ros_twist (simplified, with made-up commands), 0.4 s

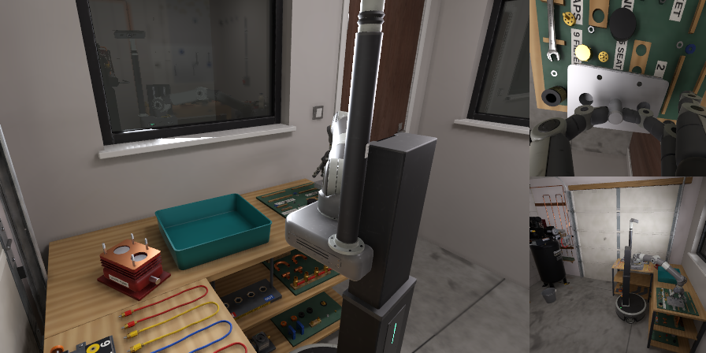R 516 -606 128, 0 0 -100, 100 -7 0, 16, tips 0 -24 158, 30 108 170, 0 15 162, -30 95 176. Base. Camera -408 757 753, 69 -63 -35, -68 -74 0

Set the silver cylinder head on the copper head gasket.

twist: {linear: {x: 0.002, y: 0.003, z: 0.000}, angular: {x: 0.00, y: 0.00, z: 0.00}}
gripper: {position: 0.001}
thumb: {thumb_x: 0.000, thumb_y: 0.000, thumb_z: 0.000}
index: {index_x: 0.000, index_y: 0.000, index_z: 0.000}
middle: {middle_x: 0.000, middle_y: 0.000, middle_z: 0.000}
ring: {ring_x: 0.000, ring_y: 0.000, ring_z: 0.000}
cmd_vel: {linear: {x: 0.023, y: 0.001}, angular: {z: 0.216}}
